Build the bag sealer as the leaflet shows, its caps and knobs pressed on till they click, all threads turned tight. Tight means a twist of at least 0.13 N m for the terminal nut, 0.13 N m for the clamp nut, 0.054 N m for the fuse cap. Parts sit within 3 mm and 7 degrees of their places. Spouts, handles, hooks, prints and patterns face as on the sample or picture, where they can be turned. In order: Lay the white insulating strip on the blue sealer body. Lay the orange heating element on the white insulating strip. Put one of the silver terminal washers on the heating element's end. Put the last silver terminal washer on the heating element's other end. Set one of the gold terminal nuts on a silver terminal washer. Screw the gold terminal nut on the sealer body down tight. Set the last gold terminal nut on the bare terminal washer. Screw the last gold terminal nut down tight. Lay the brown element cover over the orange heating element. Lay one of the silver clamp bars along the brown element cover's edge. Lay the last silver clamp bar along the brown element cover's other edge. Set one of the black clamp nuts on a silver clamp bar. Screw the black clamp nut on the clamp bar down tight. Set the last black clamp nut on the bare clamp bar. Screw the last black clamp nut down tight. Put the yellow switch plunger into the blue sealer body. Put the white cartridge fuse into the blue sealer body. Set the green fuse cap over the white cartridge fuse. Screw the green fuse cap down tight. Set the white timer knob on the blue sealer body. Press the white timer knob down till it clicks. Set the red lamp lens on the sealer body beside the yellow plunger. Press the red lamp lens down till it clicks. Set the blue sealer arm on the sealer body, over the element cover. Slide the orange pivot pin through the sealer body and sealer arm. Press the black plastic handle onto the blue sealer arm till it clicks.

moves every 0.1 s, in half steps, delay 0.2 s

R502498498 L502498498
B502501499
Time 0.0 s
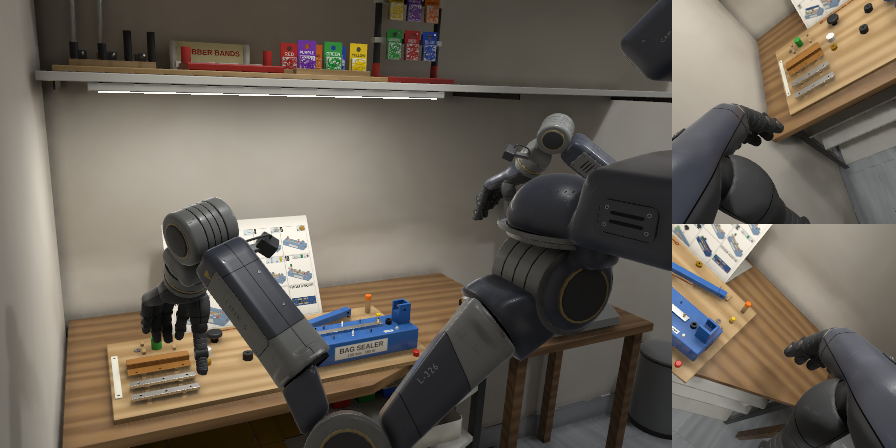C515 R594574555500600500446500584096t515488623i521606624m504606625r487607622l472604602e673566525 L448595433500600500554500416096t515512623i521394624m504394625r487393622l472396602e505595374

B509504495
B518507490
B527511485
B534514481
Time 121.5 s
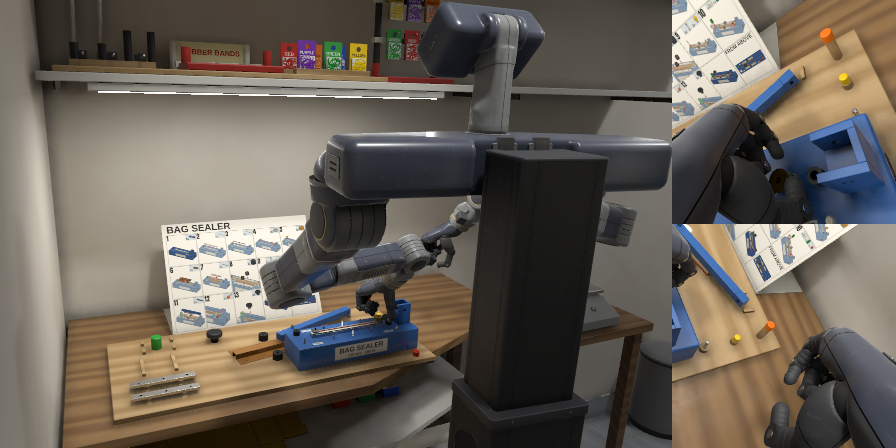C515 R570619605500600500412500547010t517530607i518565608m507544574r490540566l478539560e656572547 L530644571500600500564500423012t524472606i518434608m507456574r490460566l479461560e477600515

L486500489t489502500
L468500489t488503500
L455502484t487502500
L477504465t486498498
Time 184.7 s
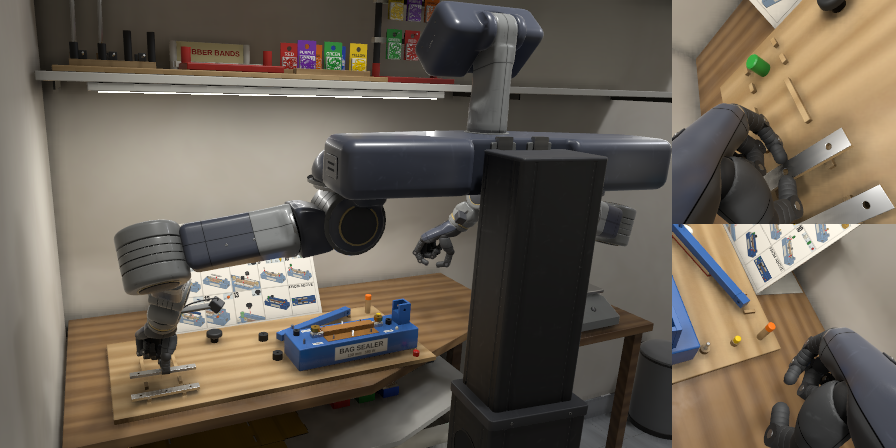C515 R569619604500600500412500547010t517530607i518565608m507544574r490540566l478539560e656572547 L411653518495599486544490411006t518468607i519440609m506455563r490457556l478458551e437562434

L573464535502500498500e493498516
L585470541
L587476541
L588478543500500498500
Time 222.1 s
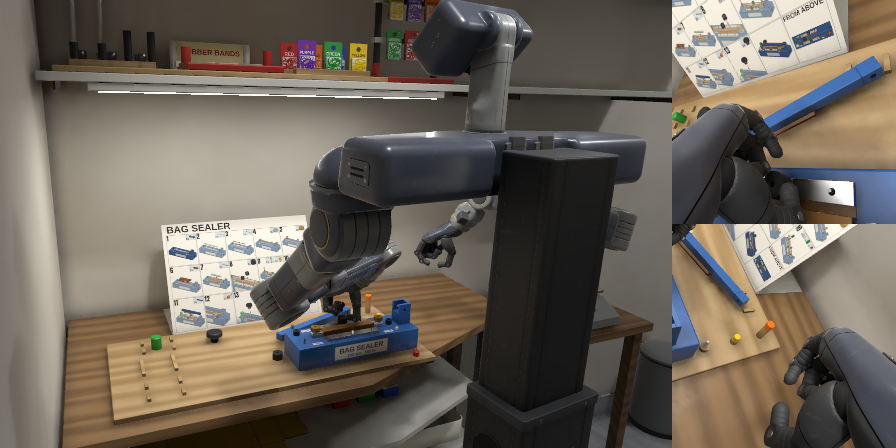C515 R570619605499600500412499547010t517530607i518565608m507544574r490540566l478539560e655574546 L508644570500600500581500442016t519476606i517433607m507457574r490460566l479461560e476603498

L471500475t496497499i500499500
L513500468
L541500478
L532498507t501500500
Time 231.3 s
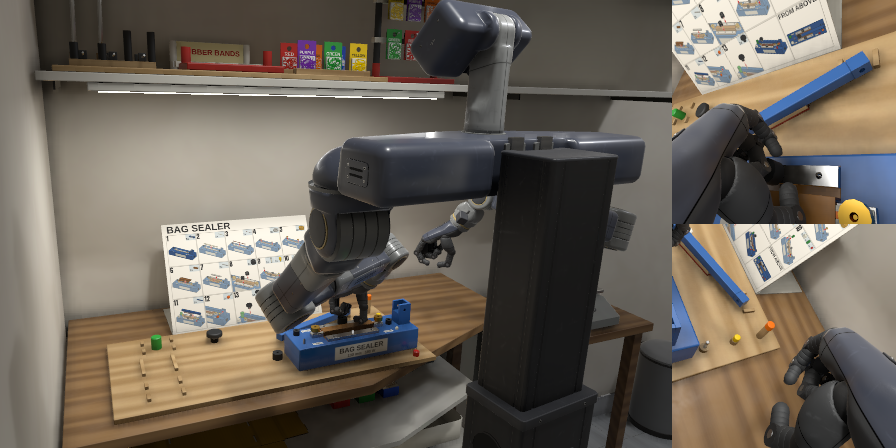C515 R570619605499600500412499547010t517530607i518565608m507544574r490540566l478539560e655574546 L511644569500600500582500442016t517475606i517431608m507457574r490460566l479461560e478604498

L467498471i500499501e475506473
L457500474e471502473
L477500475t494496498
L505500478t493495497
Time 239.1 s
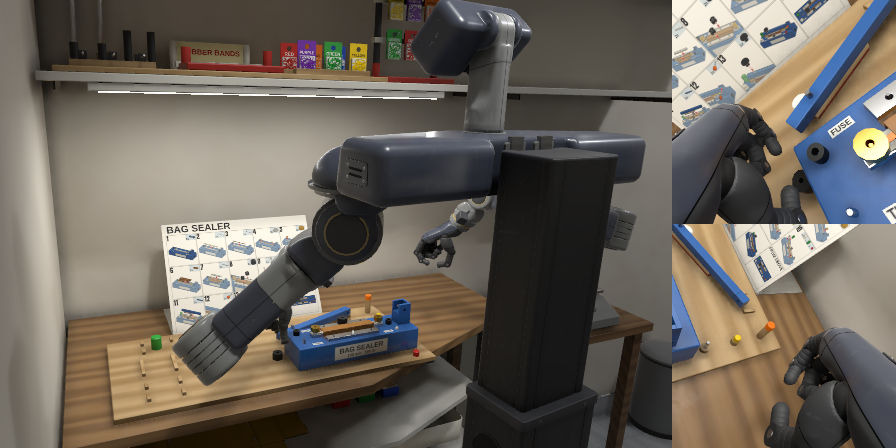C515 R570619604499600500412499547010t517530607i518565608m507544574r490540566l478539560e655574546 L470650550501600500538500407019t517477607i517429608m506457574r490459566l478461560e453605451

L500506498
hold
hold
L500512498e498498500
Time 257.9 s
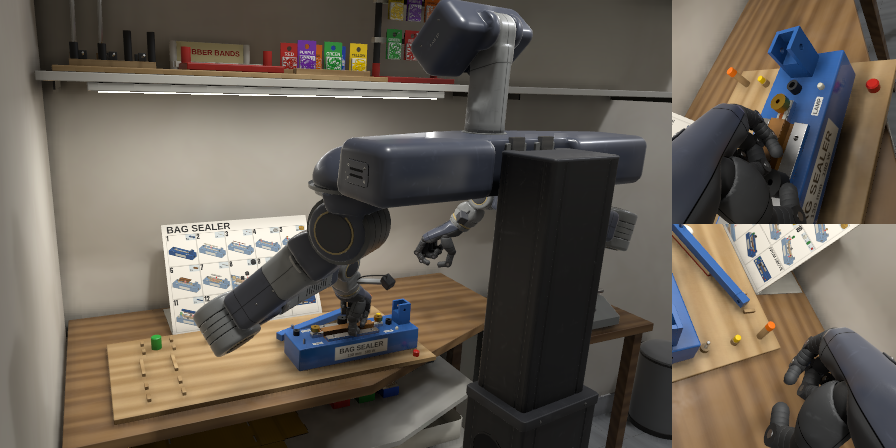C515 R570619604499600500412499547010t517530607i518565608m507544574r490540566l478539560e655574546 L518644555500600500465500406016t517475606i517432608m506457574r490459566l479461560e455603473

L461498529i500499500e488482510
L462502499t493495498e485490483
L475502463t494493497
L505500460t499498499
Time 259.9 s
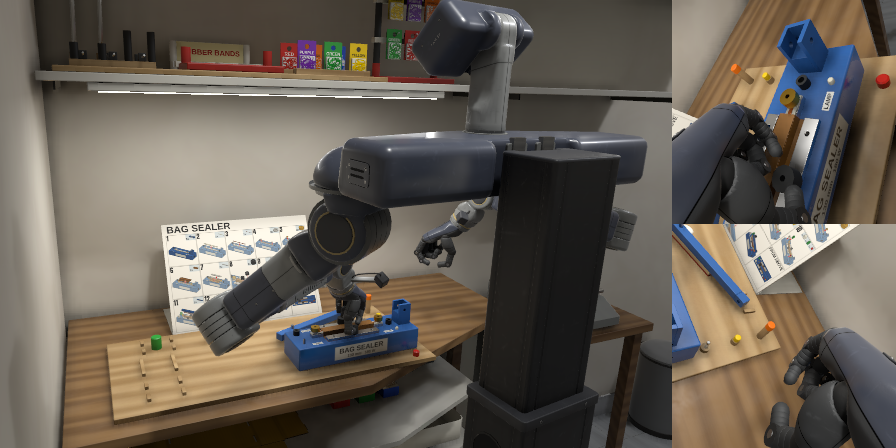C515 R570619604499600500412499547010t517530607i518565608m507544574r490540566l478539560e655574546 L515644556500600499465499406021t520479608i517431607m506457574r490459566l479461560e454603472

L496502456t500497498
L523498473t504501501
L533496477
L535498463i500502500
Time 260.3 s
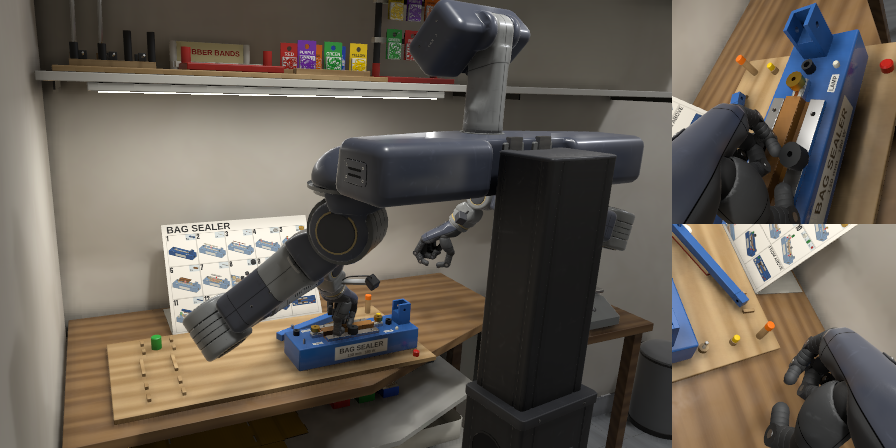C515 R570620605499600500412499547010t517530607i518565608m507544574r490540566l478539560e655574546 L511644553500600500465500406014t514473605i517431607m506457574r490459566l479461560e452603467

L528500489i501505499
L525502533i501509498
L502500542i500503499
L477500519i499500500
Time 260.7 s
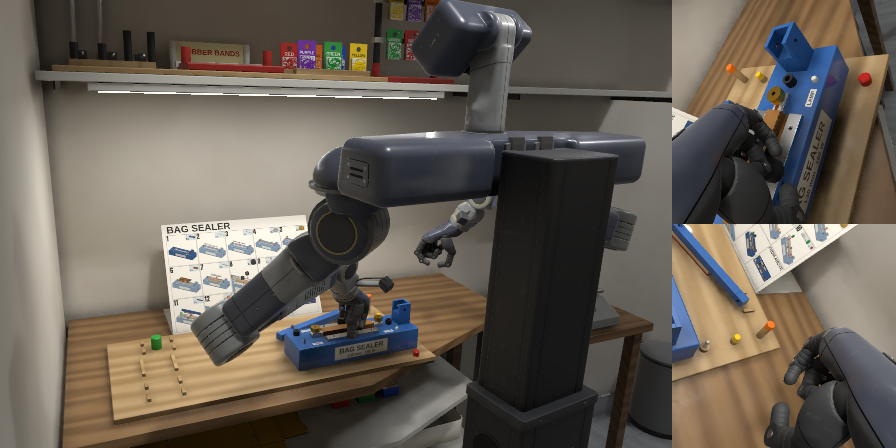C515 R570619604499600500412499547010t517530607i518565608m507544574r490540566l478539560e655574546 L518644551500600500465500406016t517475606i517431608m506457574r490459566l479461560e455605468

L467498517i500499500e486484501
L463498533e487480516
L461498521t493497498e490488502
L462500493502498502500t489494497e489498474
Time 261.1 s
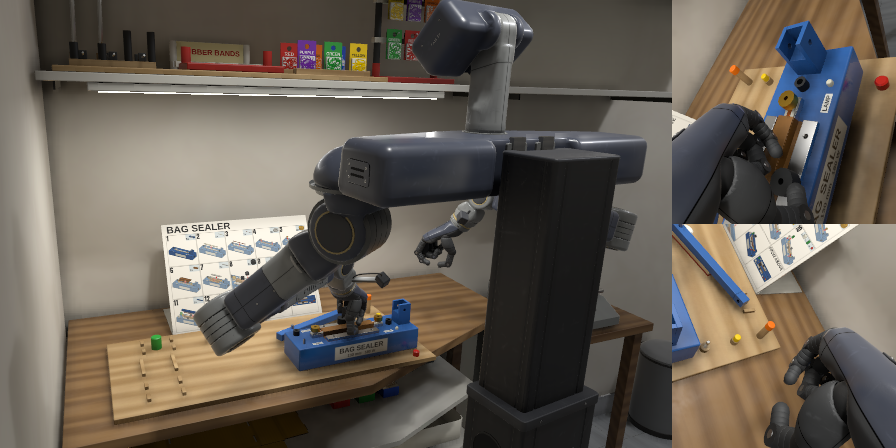C515 R570619604499600500412499547010t517530607i518565608m507544574r490540566l478539560e655574546 L515644556501600499464499407020t525478608i517432607m506457574r490459566l479461560e455603473

L481504481t488493496
L517502479t496497498
L525498483t500500501
Lt502502501
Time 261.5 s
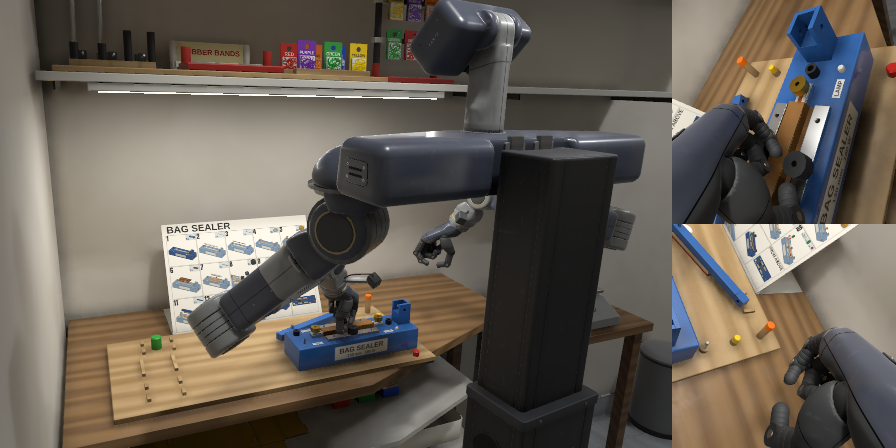C515 R570620605499600500412500547010t517530607i518565608m507544574r490540566l478539560e655574546 L511644555500600500465500406015t515473605i517432607m506457574r490459566l479461560e453602470

hold
hold
hold
hold
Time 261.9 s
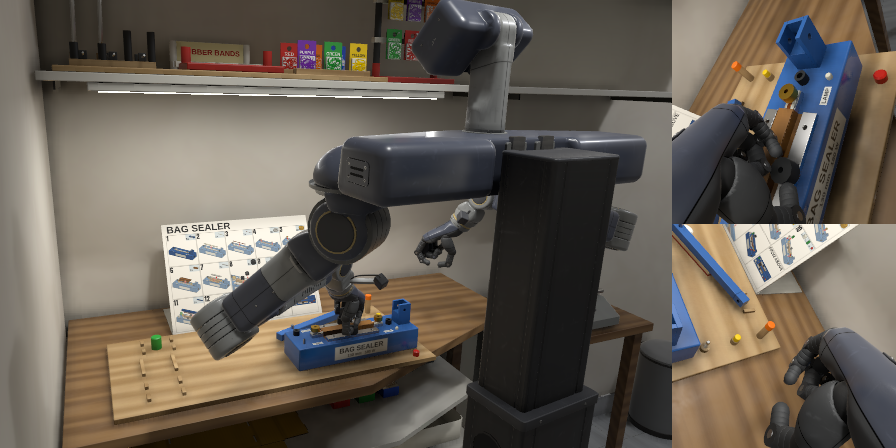C515 R570619604499600500412499547010t517530607i518565608m507544574r490540566l478539560e655573546 L514644554500600500465500406016t517475606i517432607m506457574r490459566l479461560e454604470

Lt500495500i500505500
hold
hold
Lt500502500i500505500
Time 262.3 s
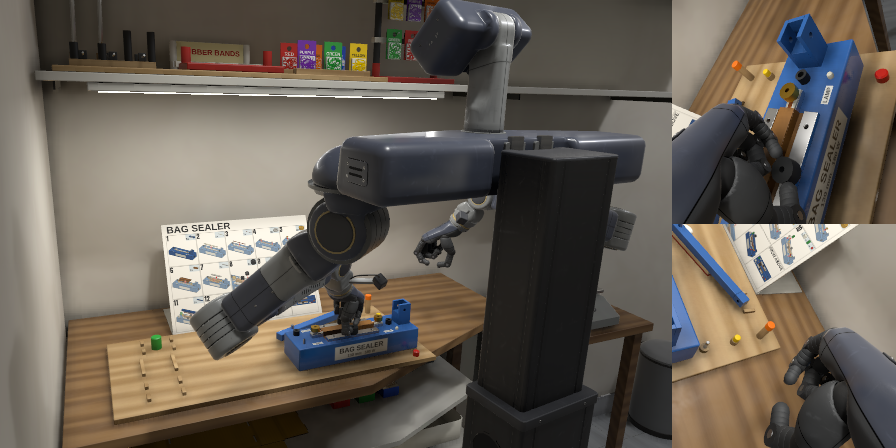C515 R570619605499600500412499547010t517530607i518565608m507544574r490540566l478539560e655573546 L514644554500600500465500406013t517473606i517434608m506457574r490459566l479461560e454603470

Lt501498498i501505498m500500499l500500499
Lt501490495i502511494m500500497r500500497l500500497
L500500496t502482492i504516490l501500497
Lm500500497r500500497
L502500496500504500500t502481492i501519490m500500497r500500497l501499498
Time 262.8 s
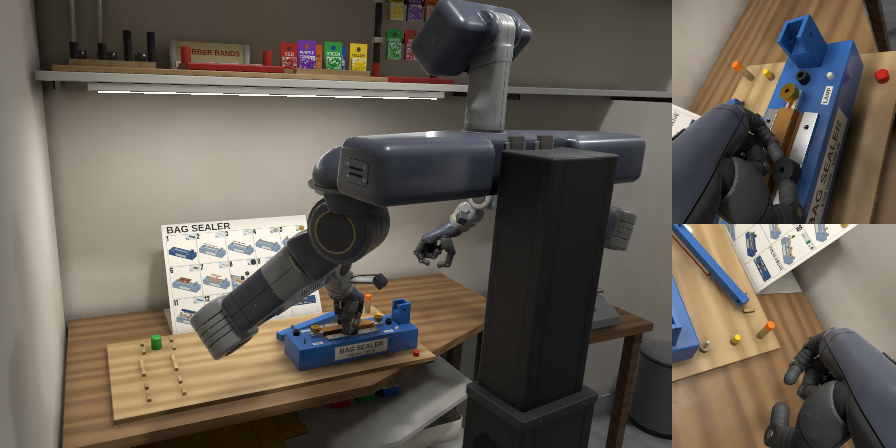C515 R570619605499600500412499547010t517530607i518565608m507544574r490540566l479539560e655573546 L514644554500600500465500406010t518471606i518437607m506457573r490459565l478461559e454603470

L500500498500512500500m500500497l501500498
L494500504502520500500t505482491m500500497r500500497l500500498
L484500507502528500500i501518489m500500497r500500497l500500498
L482502507502534500500
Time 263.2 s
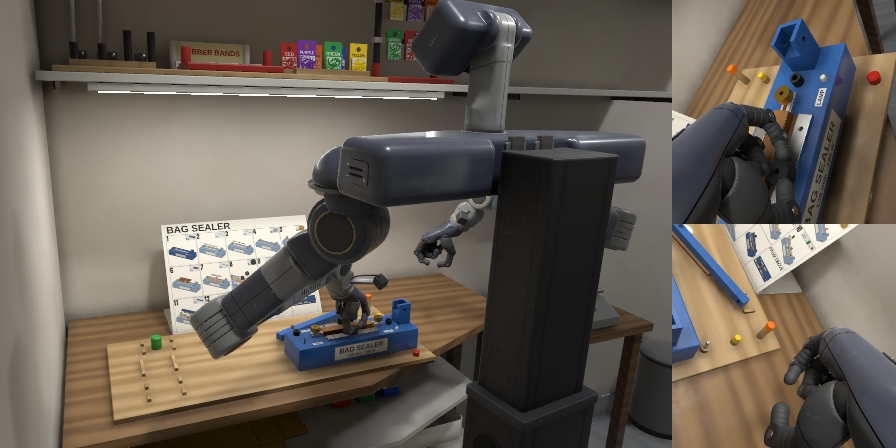C515 R570619604499600500412499547010t517530607i518565608m507544574r490540566l478539560e655573546 L516644553501600499461500408008t515470606i521438608m506457569r490459561l479460555e454603470

L484502507502536502500m500500497r500499497l500499498
L486502505502536502500
L488500506500536502500
L488500506500536500500t496482490m500499498r499499499l500499499
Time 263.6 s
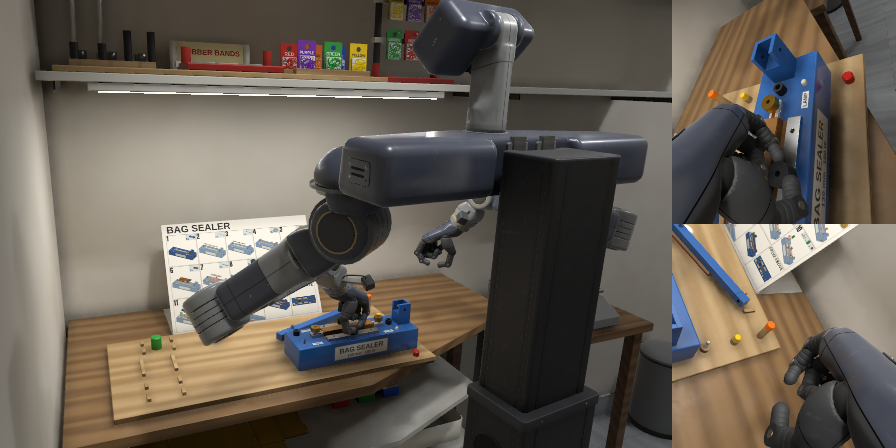C515 R570619604499600500412499547010t517530607i518565608m507544574r490540566l478539560e655573546 L515644553501600500439500421007t522469607i518438608m506456566r491459558l479460553e450597472

L490500506502536500500
L490500506502536500500e497482524
L490500506502536500500
L492500506502536500500t492485490i504518488r500499499l500500499
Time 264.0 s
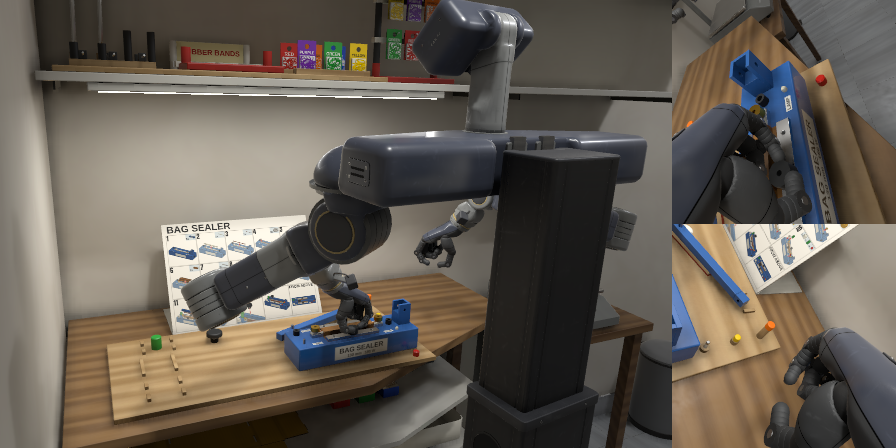C515 R570619604499600500412499547010t517530607i518565608m507544574r490540566l478539560e655573546 L515644553501600499419500441006t526468606i518438608m506456563r490458557l478459552e449594477

L492500506502538500500
L490500508502536500500
L490500508502530502500t494486491i504518489
L490498510502520502500t496485492i504518490
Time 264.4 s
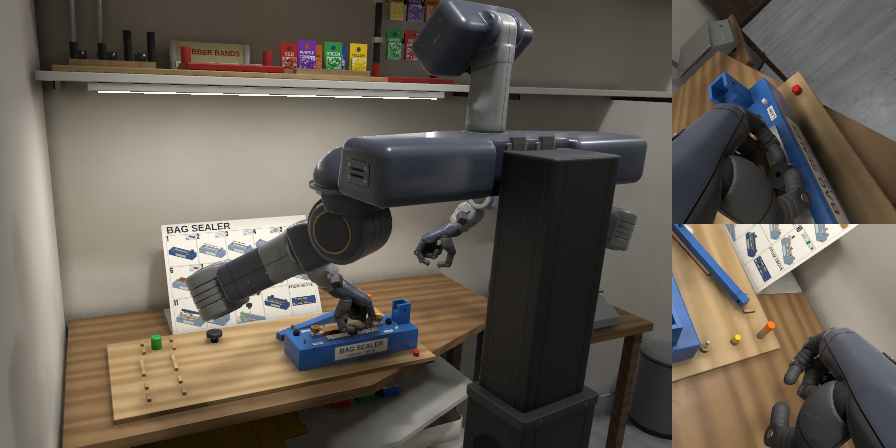C515 R570619604499600500412499547010t517530607i518565608m507544574r490540566l478539560e655574546 L515644553501600500406501466004t526466606i518439608m506455563r490457556l478458551e450591482

L490498510500510500500
hold
Lt495489494i504518489
Lt496493498
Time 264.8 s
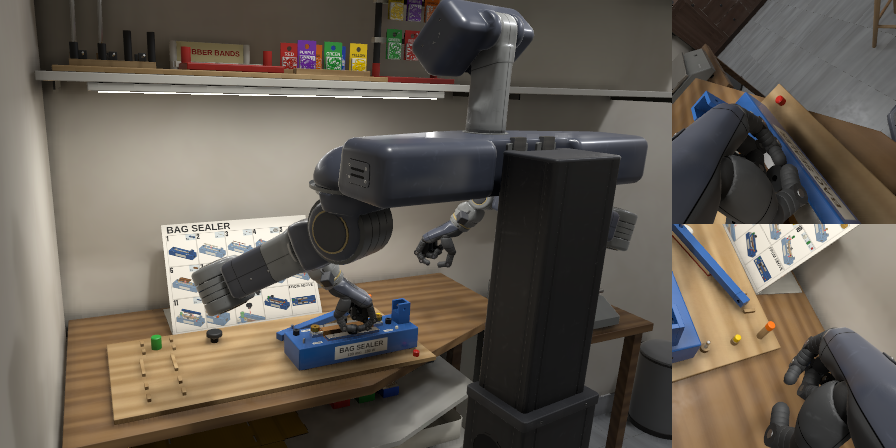C515 R570619604499600500412499547010t517530607i518565608m507544574r490540566l479539560e655574546 L516644552501600499402501483000t525459602i518443607m506455563r490457556l478458551e451591485

L498500498500500500500i504518489
Lt496492497i504519488
Lt496491495
Lt497490494i504519487m500499500
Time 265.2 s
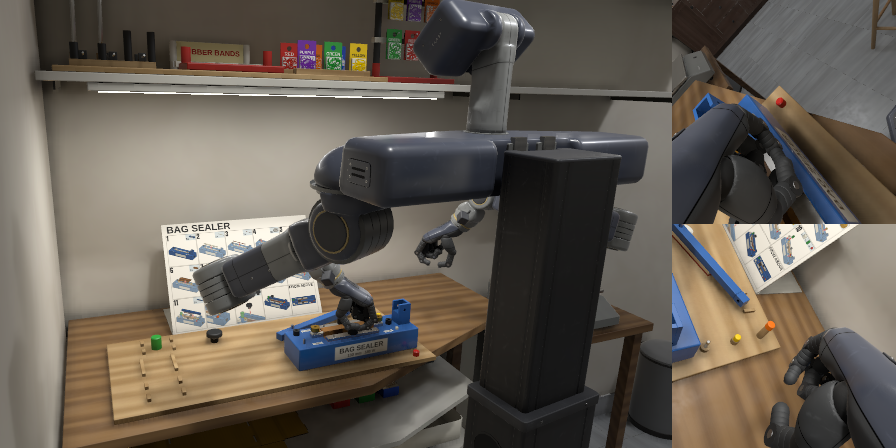C515 R570619604499600500412499547010t517530607i518565608m507544574r490540566l478539560e655574546 L517643552501600499401501483000t524454601i519445608m506455563r490457556l478458551e451591485

L500498496t497489494
hold
Lt497487491i504518487
Li504517488
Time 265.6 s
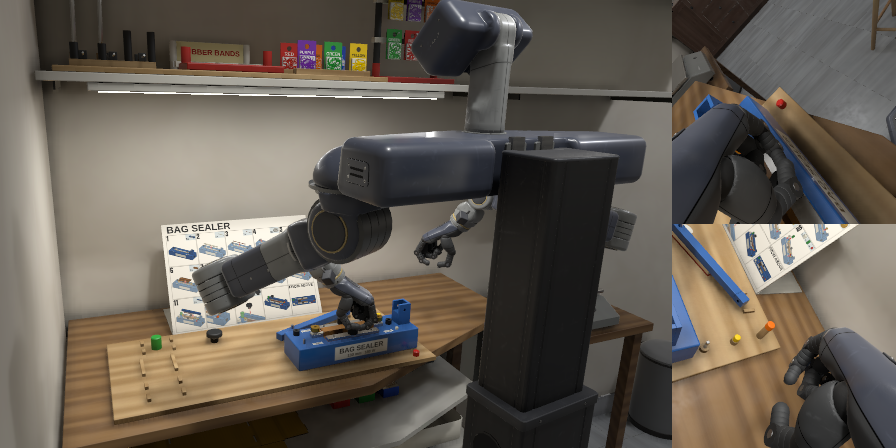C515 R570619605499600500412499547010t517530607i518565608m507544574r490540566l478539560e655574546 L517643552501600499401501483000t524456603i519447608m506455563r490457556l478458551e451590486

L498498498t498487490i504516488
Lt498488490
L498500498i504515488
Lt498489490
Lt499489490i504514489
L490502502t498493492i502510491m500501501r500500501l500500501
L480506509502498502500t496505499i500496498m500500502r500501502l500500503
L476506511t495519502i498482502m500503507r500502506l501502507
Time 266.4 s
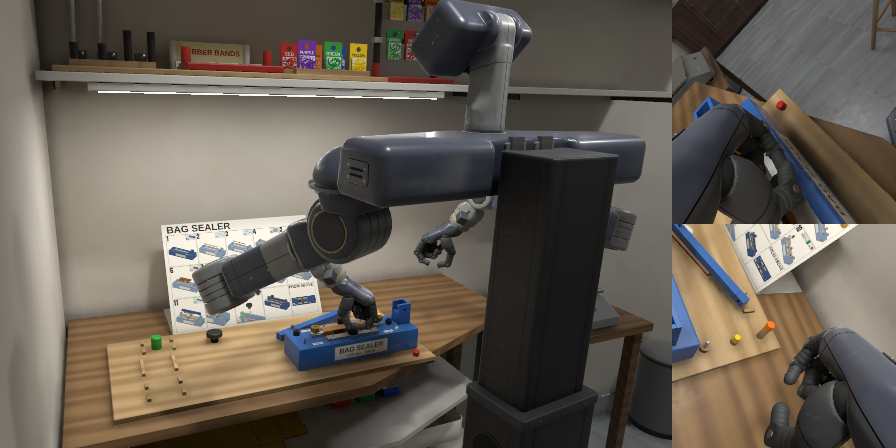C515 R570619605499600500412499547010t517530607i518565608m507544574r490540566l478539560e655574546 L518643552501600499401501483000t523456604i519448607m506455563r490457556l478458551e451591486

L478504511t495523504i497479503m500500508r500502509l501502505
L482502509502498500500t493526506i497485503m500500506
Lt492524506m500500505l500500502
Lt490516502i500501500r500500502
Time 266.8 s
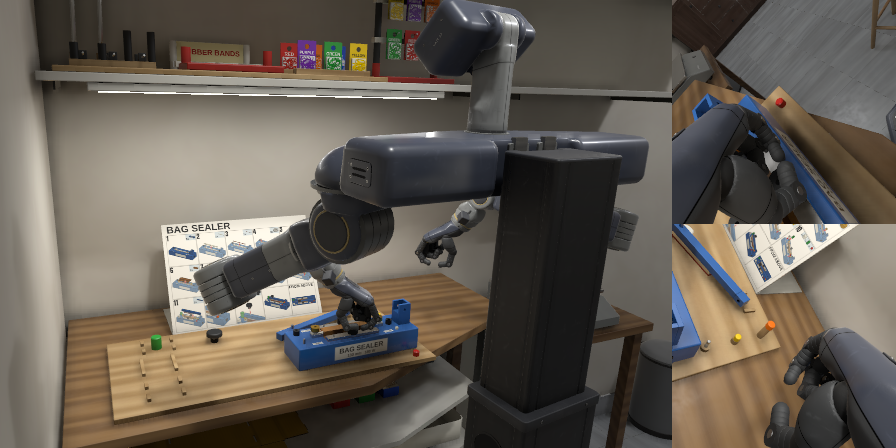C515 R571619604499600500412499547010t517530607i518565608m507544574r490540566l478539560e655574546 L517643552501600499401500483002t525462601i518433608m507457569r490459562l478460556e451591486

L500500500t497501500
Lt500494499l501500501
Lt502492499i500501499
Li500501500
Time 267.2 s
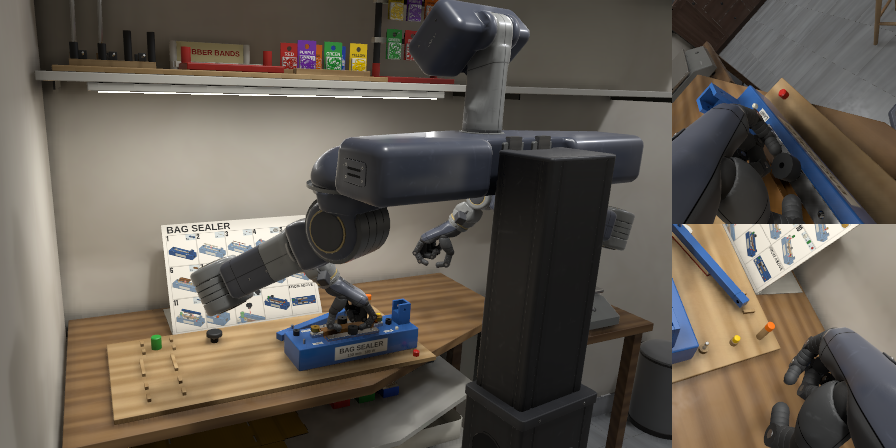C515 R569620605500600500412500547010t517530607i518565608m507544574r490540566l478539560e655574546 L514644555500600500402500482027t515484607i517429608m506457574r490460566l478460558e451591485

Li500501500l500501501
Li500501500
Ll500500501
L500498496500496500500t500499501i500501500
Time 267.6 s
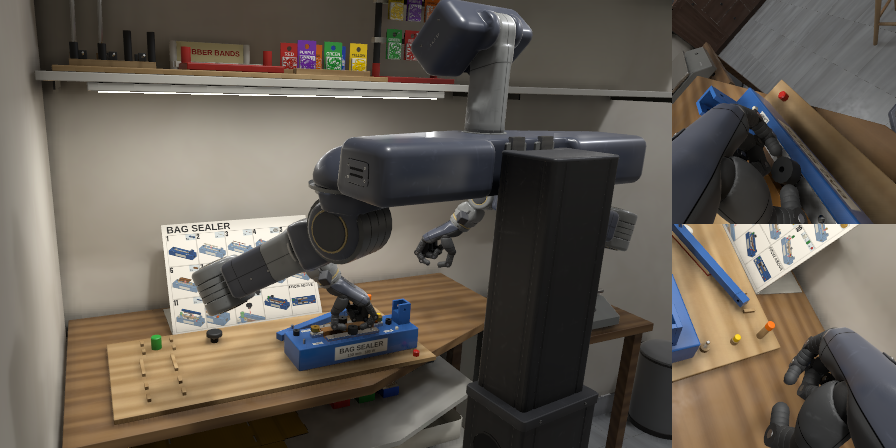C515 R570619604499600500412499547010t517530607i518565608m507544574r490540566l478539560e655574546 L514644554500600500402500482018t517476606i517430608m506457574r490460566l479461559e451591485

L500498496500482500500
L498500496500466500500t500499500i500501500
L498500496500450500500e485508465
L498498498502440500500
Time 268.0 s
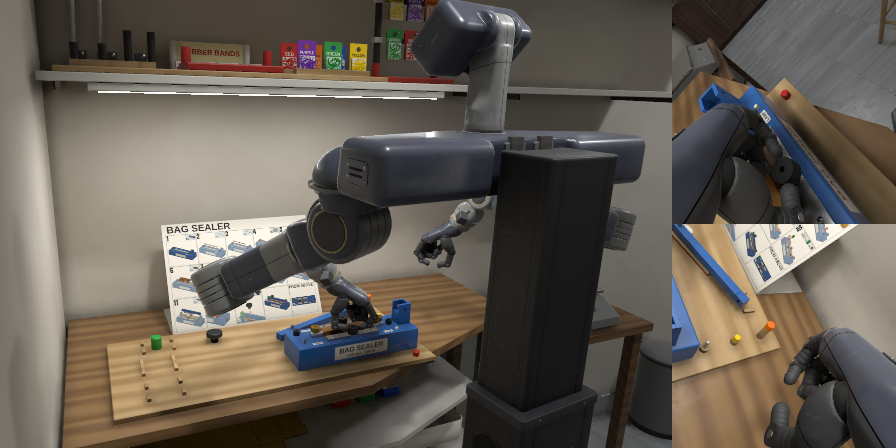C515 R570619605499600500412499547010t517530607i518565608m507544574r490540566l478539560e655574546 L514644554500600500403500476017t517475607i517431608m506457574r490460566l479461560e451591484

L498498498502438500500
L498500496500438500500
L498500496500436500500
L500498498500438500500
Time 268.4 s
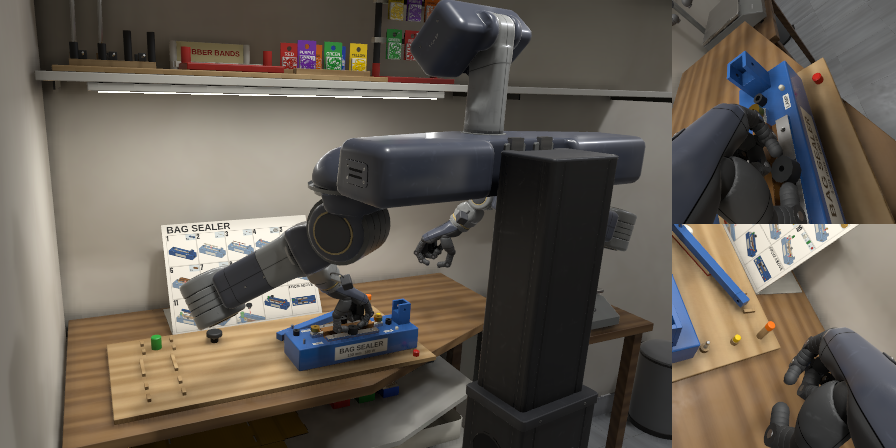C515 R570619604499600500412499547010t517530607i518565608m507544574r490540566l478539560e655574546 L514644554500600500422500438016t517475606i517431608m506457574r490460566l479461560e448594476

L500498498500448500500
L498498498500460500500
L498500498500478500500
hold
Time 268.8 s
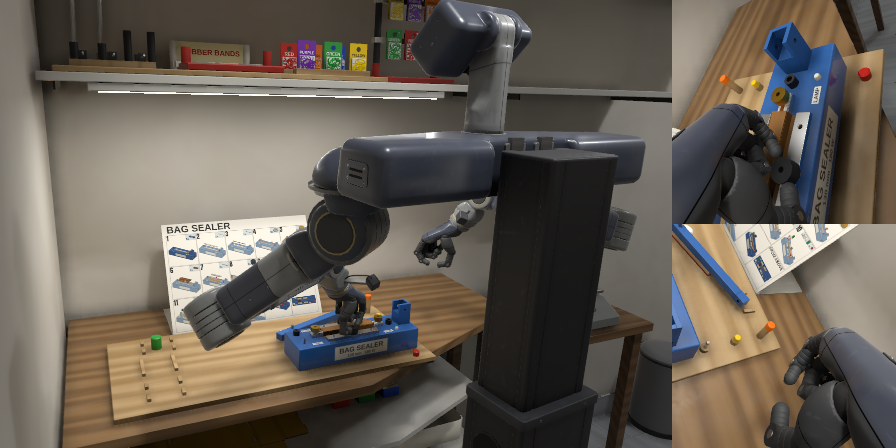C515 R570619604499600500412499547010t517530607i518565608m507544574r490540566l478539560e655574546 L514644554500600500456500410016t517475606i517431608m506457574r490460566l479461560e452601471

hold
Li500501500
Lt500496500i501505500
hold
Lt500496500i501505500
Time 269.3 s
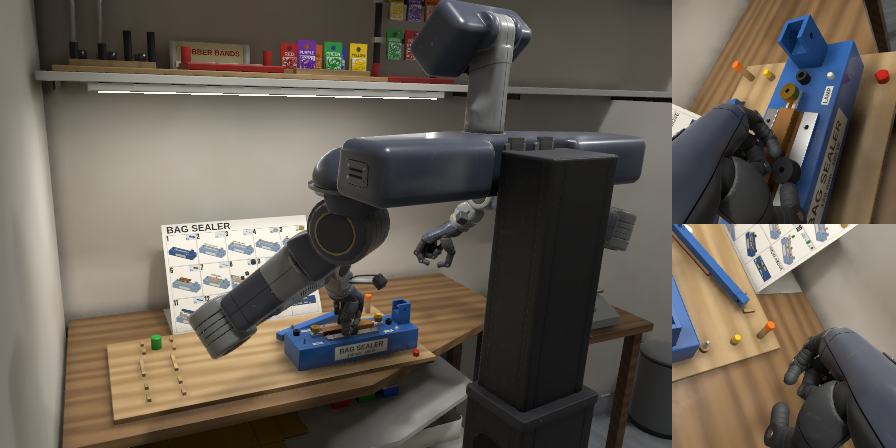C515 R570619605499600500412499547010t517530607i518565608m507544574r490540566l478539560e655574546 L514644554500600500465500406016t517475606i517431608m506457574r490460566l479461560e454603470

Lt500501500i501505500
Lt500499499i500504498r500500499
Lt501491496i502510494m500500498r500500497l500500498
Lt502483492i503515490m500500497l501500497
Lt502482492i503517490m500500497r500500497
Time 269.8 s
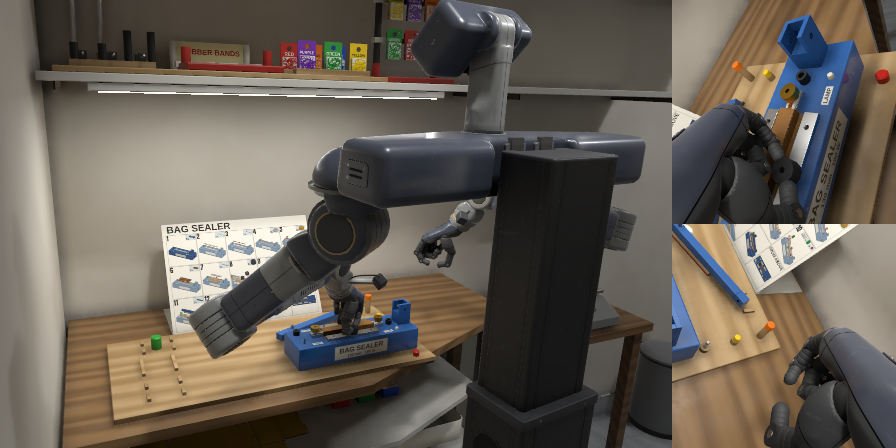C515 R570619605499600500412499547010t517530607i518565608m507544574r490540566l478539560e655574546 L514644554500600500465500406010t517472606i518437608m507457574r490460566l479461560e454603470

L500498496500506500500t502481491i503519489m500500497r500500497l501499497
L500498498500514500500t501481491m500500497r500500497
L500498498500524500500m500500497r500500497l500500498e482474509
L498500500500530500500m500500497r500500497l500500498
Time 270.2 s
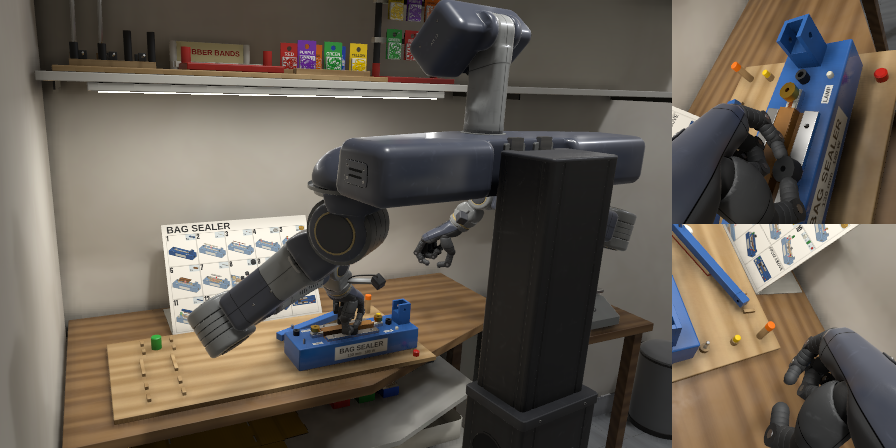C515 R570619605499600500412499547010t517530607i518565608m507544574r490540566l478539560e655574546 L514644554500600500462500407009t518470606i520437608m507457570r490460562l479460556e453603470

L498500500500532500500
L498500500502532500500m500500497r500499497l500499498
L500500500502532500500
L500500500500534500500
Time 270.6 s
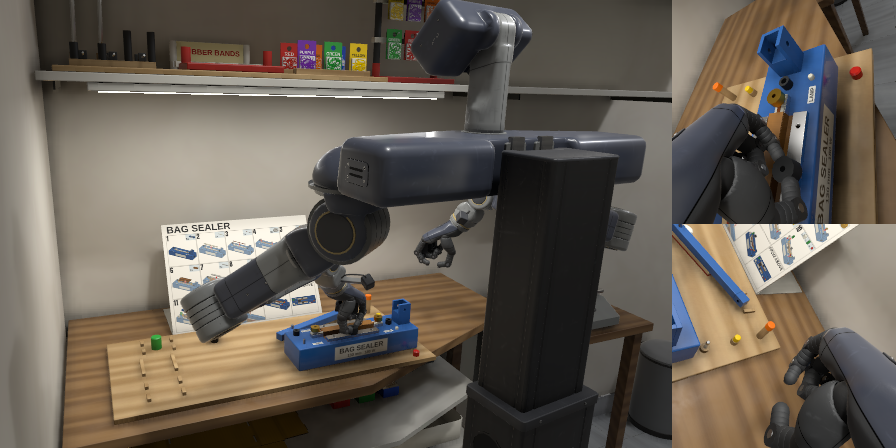C515 R570619604499600500412499547010t517530607i518565608m507544574r490540566l478539560e655574546 L514644554500600499443500418009t520471607i518437608m507457567r490460559l479460554e450597472

L500500498500534500500t498481490m500499498r500499499l500499498
L500500498500534500500e495482518
L500500498500534500500
L500500498502534500500t497481490m500499499r499499499
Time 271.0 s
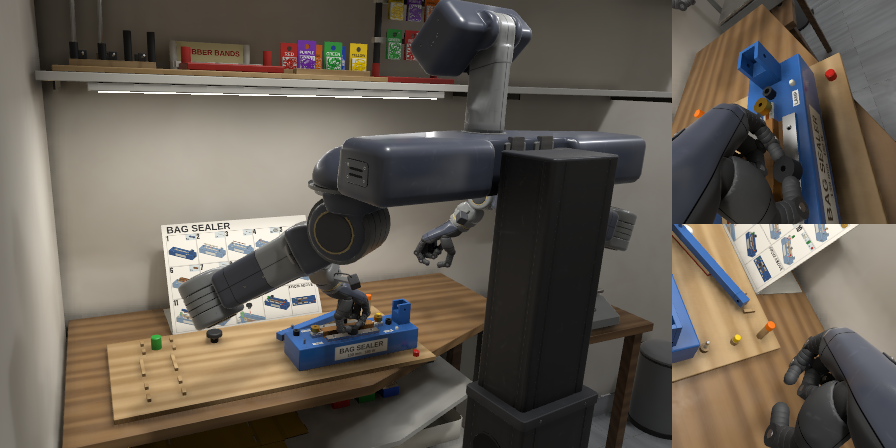C515 R570619604499600500412499547010t517530607i518565608m507544574r490540566l478539560e655574546 L514644554500600500424500435009t521471607i518437609m507456564r490459557l478459552e448593476

L502500498502530500500
L502500496500526500500
L502500496500518498500
hold
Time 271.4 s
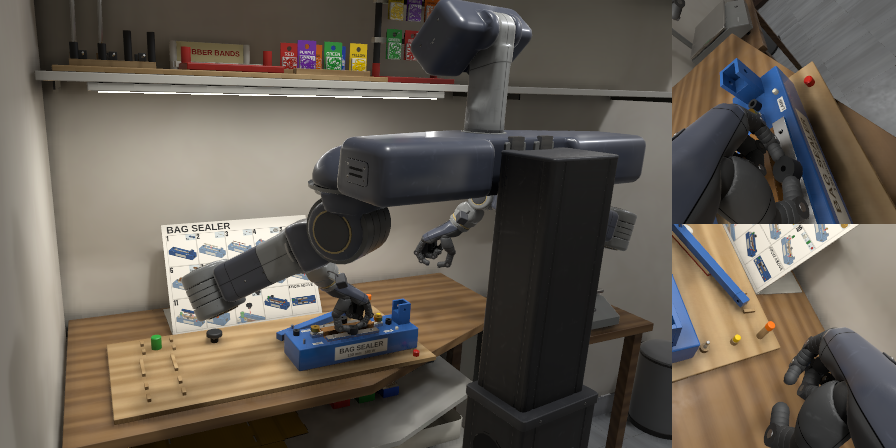C515 R570619604499600500412499547010t517530607i518565608m507544574r490540566l478539560e655574546 L514644554500600500411500453010t522471607i518437609m507455563r490458556l478458551e448591480

hold
Lt497482491r500499500
Lt498491496i502510495
Lt500501500i500500501r500501500
Lt500502500i500498500r500501500
Lt500503500i500497500
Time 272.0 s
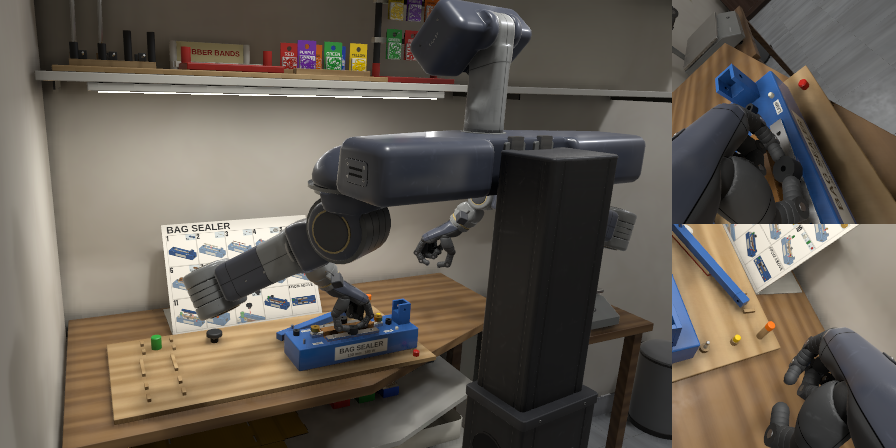C515 R570619604499600500412499547010t517530607i518565608m507544574r490540566l478539560e655574546 L514644555500600500409500458010t522471607i518437609m507455563r490457556l478458551e449591481

Lt500504500i500496499
Lt498504500i499495499m500501503r500501502l500501502
L498498498t497501500i499497499m500501506r500501504l500501503
Lt497500500l501503504
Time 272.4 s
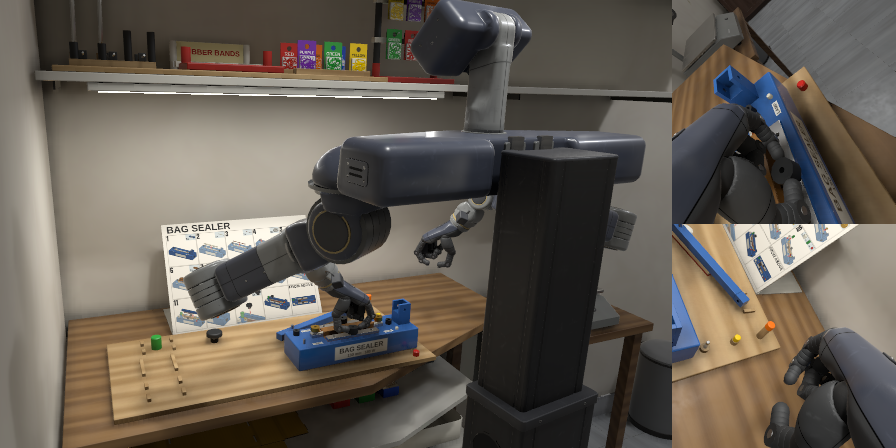C515 R570619604499600500412499547010t517530607i518565608m507544574r490540566l478539560e655574546 L515644554501600500409500459015t522474607i518434609m507455563r490458556l478458551e449591481

Lt497499500m500500506r500501506l501501505
Lm500500506
Lr500500504l500500503
Lr500500502
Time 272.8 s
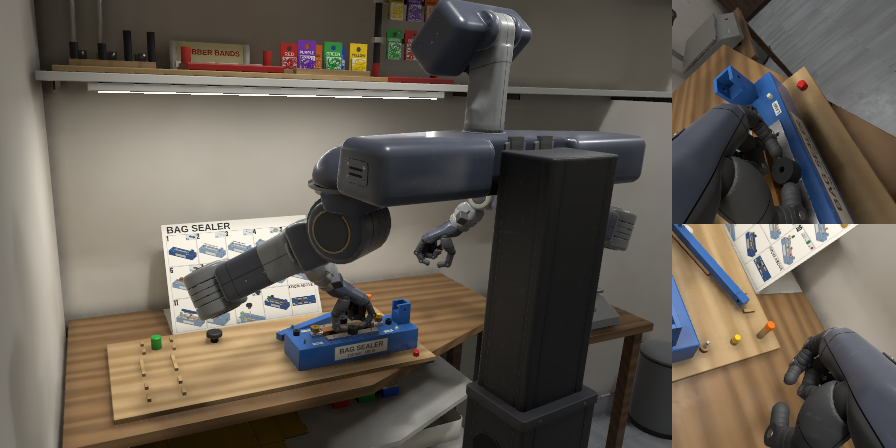C515 R570619605499600500412499547010t517530607i518565608m507544574r490540566l478539560e655573546 L514644554501600500409500459017t518475607i517431608m507456569r490459561l478461555e449591481

Lm500500501r500500502l500500502
hold
hold
L502488504500494500500
L505470514500486500500e495480516
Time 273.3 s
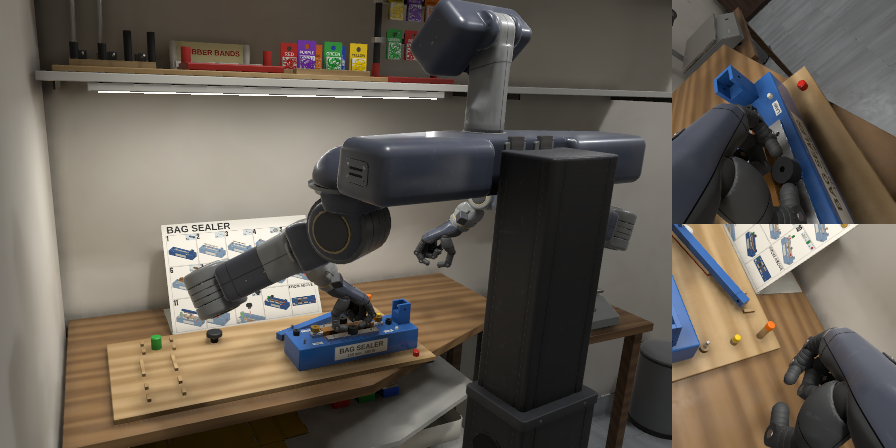C515 R570619605499600500412499547010t517530607i518565608m507544574r490540566l478539560e655573546 L514644554501600500409500459017t517475607i517431608m507456574r490460566l478461559e449591481

L513470531500476500500
L520484549500468500500
L524498561500464500500
L524504563502462500500
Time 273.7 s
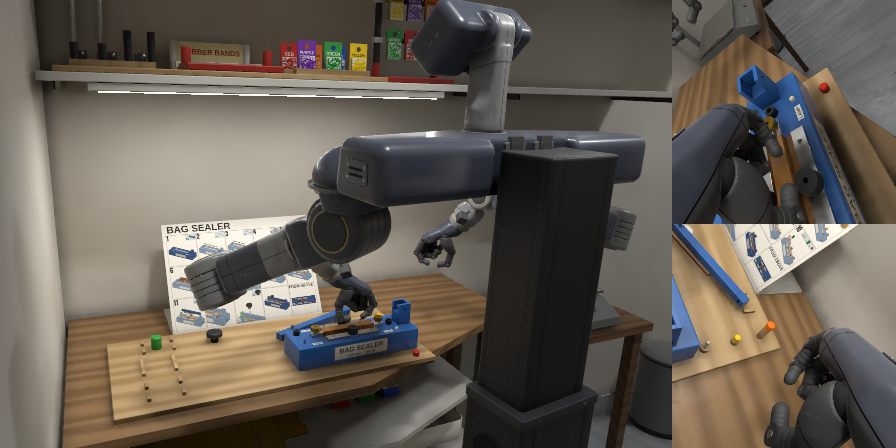C515 R570619604499600500412499547010t517530607i518565608m507544574r490540566l478539560e655573546 L516639560500600500416500446017t517475607i517431608m507456574r490460566l478461559e448588484

L522510561502462500500
L522512561502462500500
L522512561502462500500e538494547
L524514559500462500500
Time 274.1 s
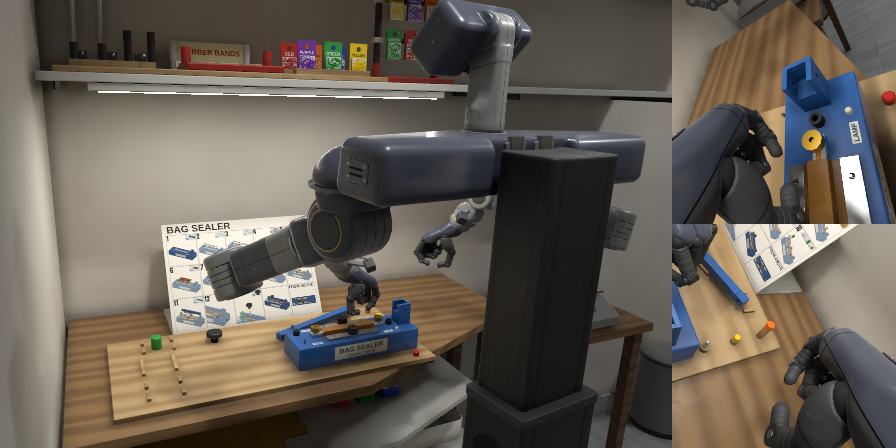C515 R570619605499600500412499547010t517530607i518565608m507544574r490540566l478539560e655573546 L522641574500600499434500425017t517475607i517431608m507456574r490460566l478461559e454587493

L522516559500462502500
L522518559502462502500
L522520559502462500500
L522522557502462500500
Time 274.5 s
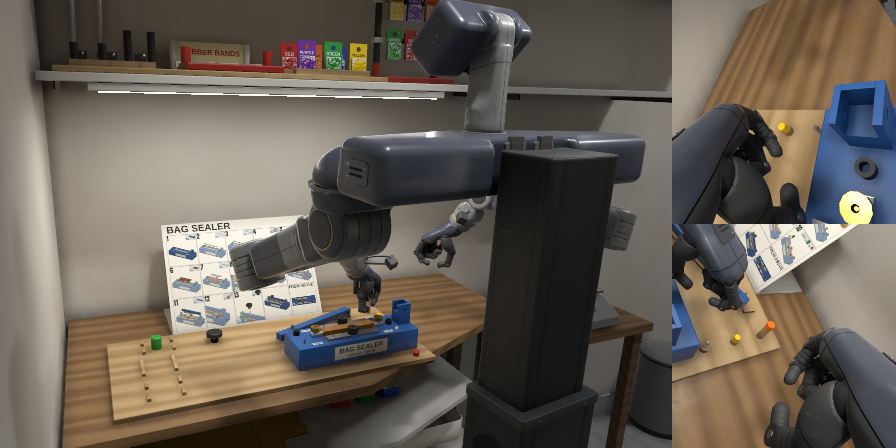C515 R570619605499600500412499547010t517530607i518565608m507544574r490540566l479539560e655573546 L527644588500600499459499409017t517475607i517431608m507456574r490460566l478461559e464586503

L520522555502464500500
L518522553502466500500
L514520543502472500500
L511516528500478502500
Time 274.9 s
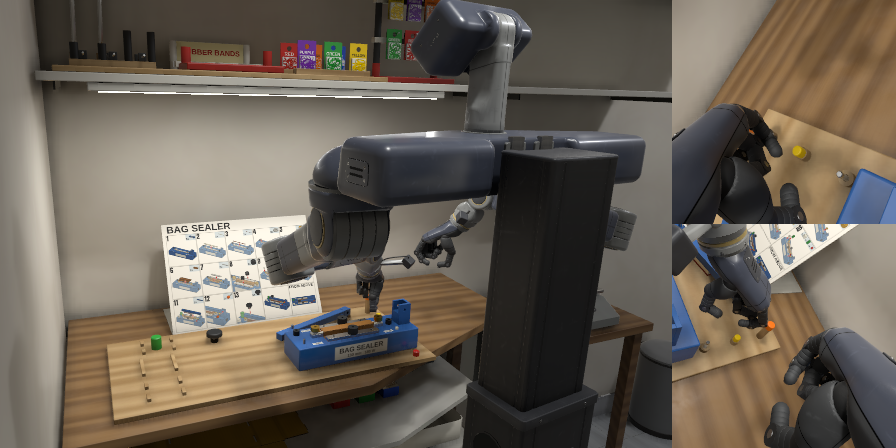C515 R570619605499600500412499547010t517530607i518565608m507544574r490540566l479539560e655573546 L532649602501600500486500401017t517475607i517431608m507456574r490460566l478461559e478586512

L503510514500486502500
hold
hold
hold
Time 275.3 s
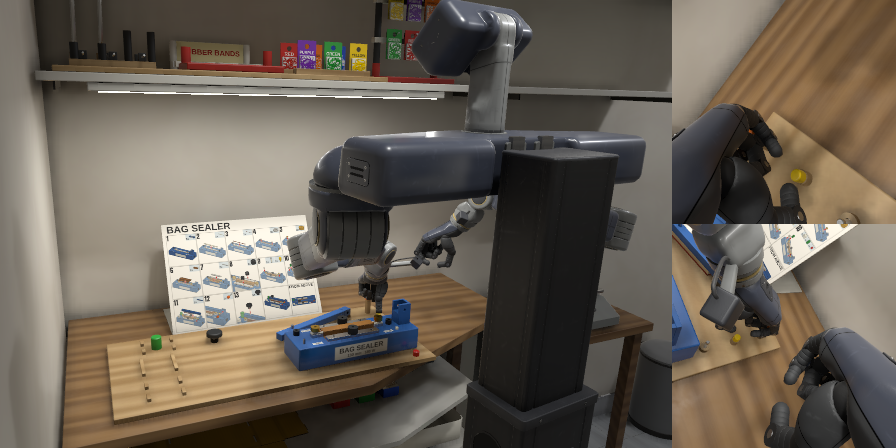C515 R570619605499600500412499547010t517530607i518565608m507544574r490540566l478539560e655573546 L534652608500600499500499400017t517475607i517431608m507456574r490460566l478461559e490585517

hold
L502514496t500498500i500501500
L502528494502500500500t500495498i501505498m500500499r500500499
L500526494t500497500i500503500m500500501r500500501
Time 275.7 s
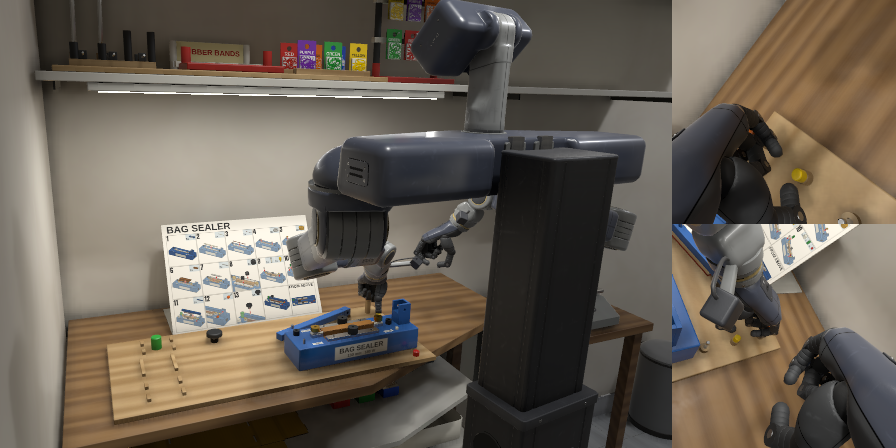C515 R570619604499600500412499547010t517530607i518565608m507544574r490540566l478539560e655573546 L534653608500600500500500400017t517475607i517431608m507456574r490460566l478461559e490585517

L500520496t500494498i501506498m500500499r500500499l501500499e510500502
Lt500501501i500500501m500500501r500500501l501500500
L498500498t501497498i501505498m500500499r500500499l501500499
Lt500503501i499498501m500500501r500500501l500500501
